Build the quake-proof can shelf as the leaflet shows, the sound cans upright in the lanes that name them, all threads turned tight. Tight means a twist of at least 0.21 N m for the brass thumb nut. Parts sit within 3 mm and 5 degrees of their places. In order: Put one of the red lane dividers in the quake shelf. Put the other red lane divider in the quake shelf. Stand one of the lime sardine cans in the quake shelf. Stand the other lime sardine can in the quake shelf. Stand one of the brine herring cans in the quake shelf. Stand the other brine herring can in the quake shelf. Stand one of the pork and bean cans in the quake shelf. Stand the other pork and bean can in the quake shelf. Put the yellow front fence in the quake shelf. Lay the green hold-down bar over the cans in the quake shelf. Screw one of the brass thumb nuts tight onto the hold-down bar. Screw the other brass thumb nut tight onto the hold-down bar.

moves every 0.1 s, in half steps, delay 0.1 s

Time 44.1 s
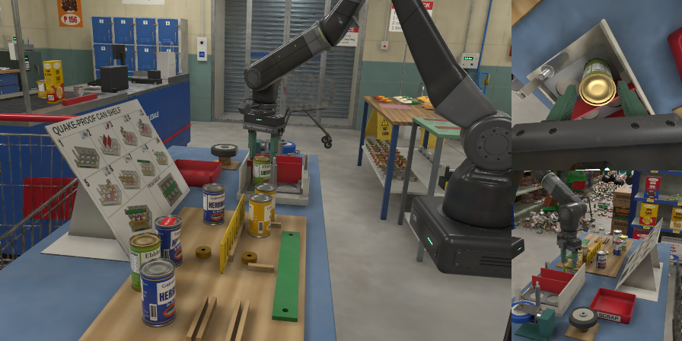C518 R507575530500600501418499557059e569459488

R464452413
R456466394
R454480386
R453486384
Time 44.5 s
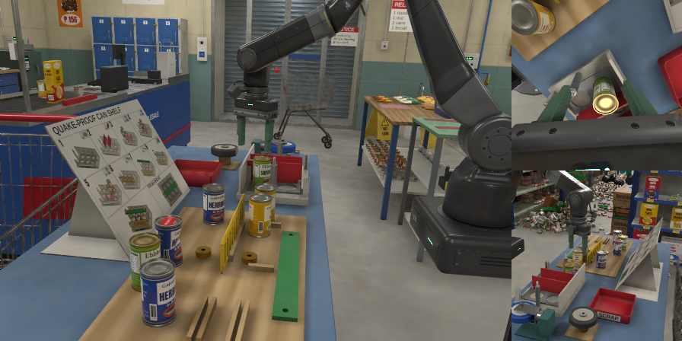C518 R499566510500600501418499557075e570457476

R453492384
R452494385
R452498385
R453500384
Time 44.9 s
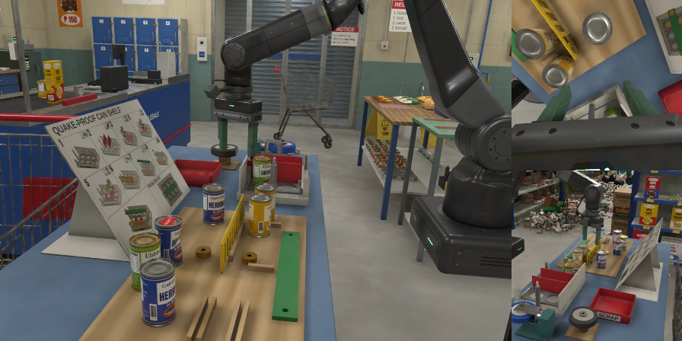C518 R488565485500600501418499557075e565459465

R453502384
R452504385
R452504385
R454506386498500501500
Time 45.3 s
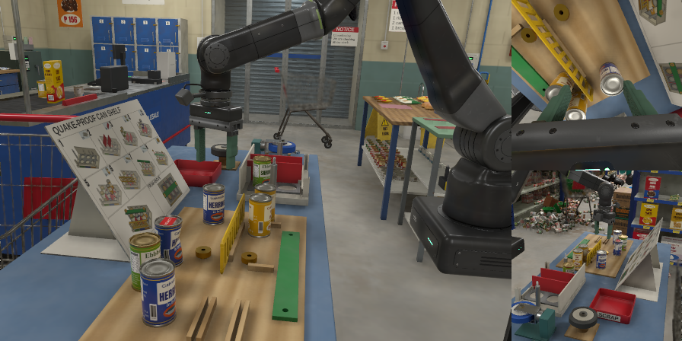C518 R477565459500600501418499557075e559465453

R454506386
R452508387
R452510387
R452514387
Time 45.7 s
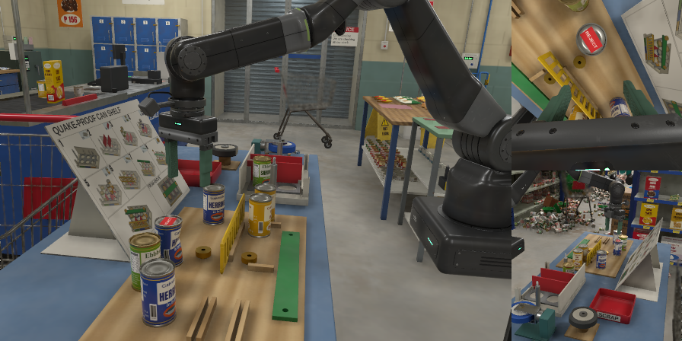C518 R467567434500600501418500557075e551476440

R456518392
R461522403
R470526427
R484528461
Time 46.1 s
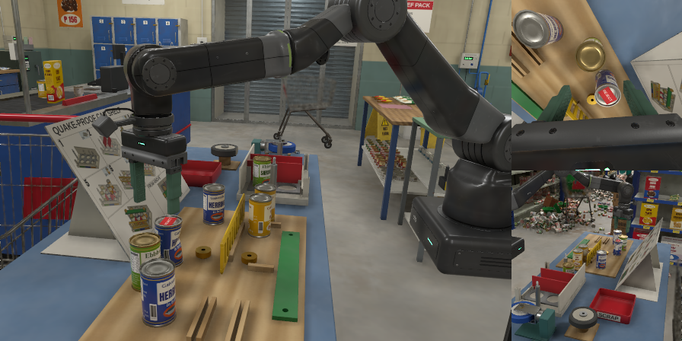C518 R457572411500600501418500557075e544491429

R495522485
hold
hold
hold
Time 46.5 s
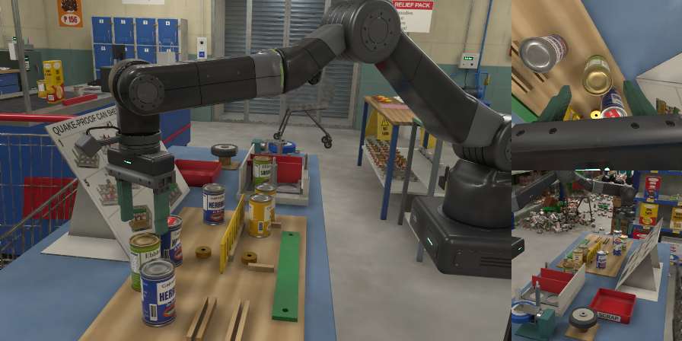C518 R456576407500600501418500557075e543494427

hold
hold
R502498506
hold
hold
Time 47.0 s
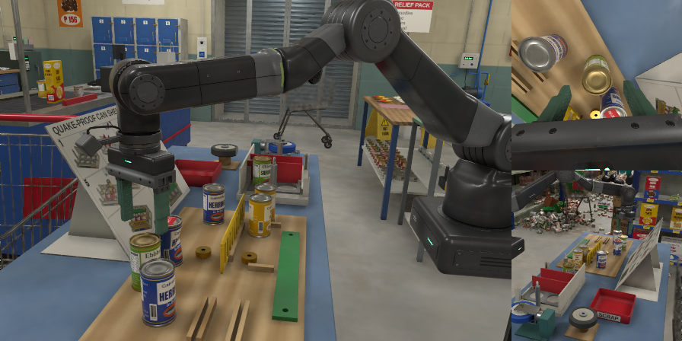C518 R455576407500600500418500557075e543494427

hold
R502514501
R502534501
R502550501
R502554501
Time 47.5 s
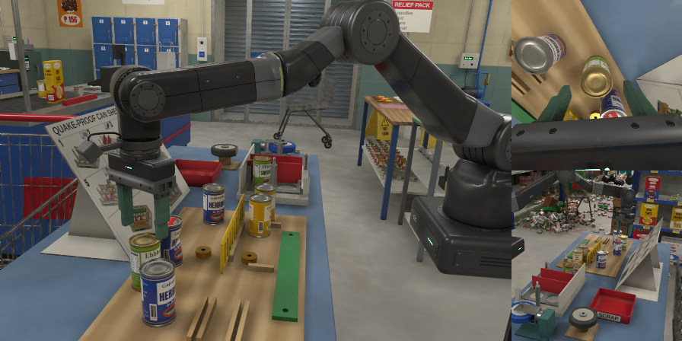C518 R455581407500600500418500557075e542496427

R502548501
R502536501498500501460
R502518501498500501460
R503504503500500500460
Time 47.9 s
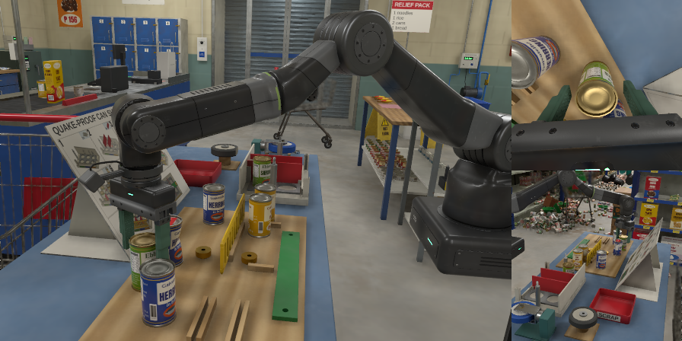C518 R456591407500600500418500557075e540499426

hold
R502498501501500502460
R501498502501500502460
R501498502500500500490
